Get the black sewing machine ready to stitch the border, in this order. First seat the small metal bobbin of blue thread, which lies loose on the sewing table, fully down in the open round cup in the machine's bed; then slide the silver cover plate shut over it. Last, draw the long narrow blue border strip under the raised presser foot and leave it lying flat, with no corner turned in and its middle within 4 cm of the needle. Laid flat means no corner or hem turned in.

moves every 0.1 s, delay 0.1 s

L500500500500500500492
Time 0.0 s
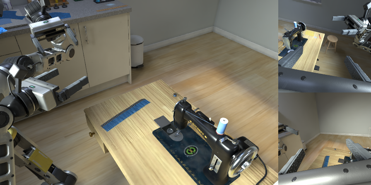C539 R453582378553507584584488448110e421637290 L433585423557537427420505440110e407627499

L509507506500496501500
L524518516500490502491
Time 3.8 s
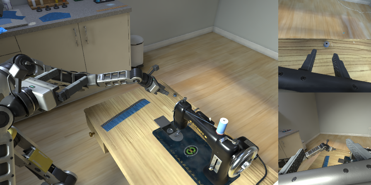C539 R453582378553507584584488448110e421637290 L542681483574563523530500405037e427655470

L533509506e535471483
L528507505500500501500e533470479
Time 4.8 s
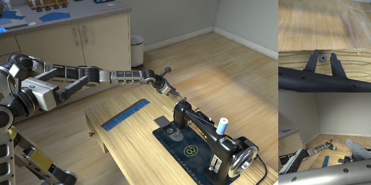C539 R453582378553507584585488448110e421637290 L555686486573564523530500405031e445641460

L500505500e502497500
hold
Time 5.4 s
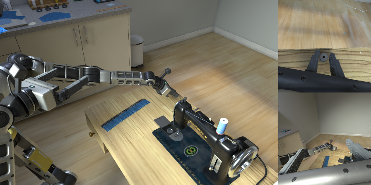C539 R453582378553507585585488448110e421637290 L555688486573564523530500405019e445640460

hold
L500498499
L498487493500502500494
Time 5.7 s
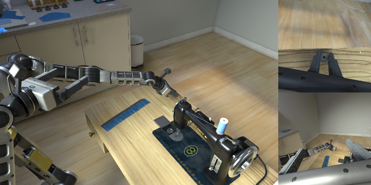C539 R453582378553507584585488448110e421637290 L555688486573564523530500405019e445640460

L495478484500505500500
L491483471500508500500
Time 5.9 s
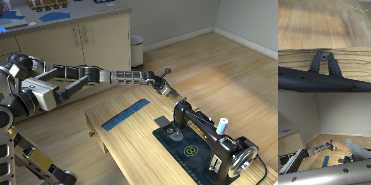C539 R453582378553507585585488448110e421637290 L555686484573564522529500404019e444641462

L489494460500511500500
L487501454500513500500
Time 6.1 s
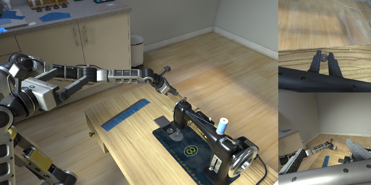C539 R453582378553507585585488448110e421637289 L553682479575564518523500403019e440643466

L487502453500513500500
L487501453500513500500
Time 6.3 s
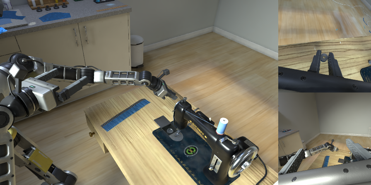C539 R453582378553507585585488448110e421637290 L551682469576564511514500401019e437646468

L487501453500513500500
L486501453499513500500
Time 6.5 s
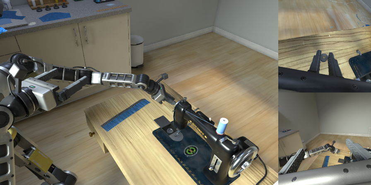C539 R453582378553507585585488448110e421637290 L548682459577564504505500400019e435648469

L486502454499513501500
L487501454500513501500
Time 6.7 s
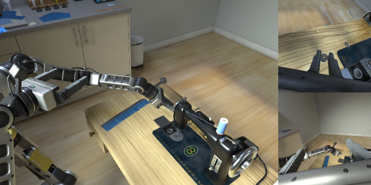C539 R453582378553507585585488448110e421637290 L545682449577564497496500400019e433650470

L487502454500513500500
L488502456500513500500
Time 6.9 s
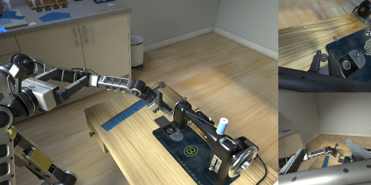C539 R453582378553507584585488448110e421637290 L542682439576565489486500401019e432651469

L491503460500511500500
L500507470500507500500
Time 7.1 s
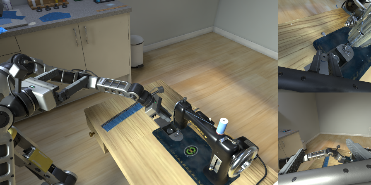C539 R453582378553507584585488448110e421637290 L539683430574565482477500403019e432652468

L508512482500504500500
L508513492
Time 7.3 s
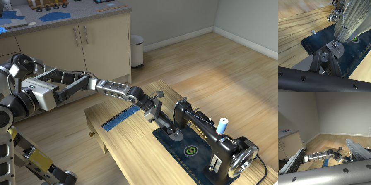C539 R453582378553507584584488448110e421637290 L539684423573565478471500404019e433653466

L503511498
L500506500
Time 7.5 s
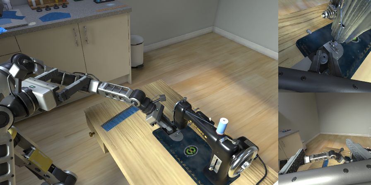C539 R453582378553507584584488448110e421637290 L540687421573565477470500405019e435653463

L500503501
hold
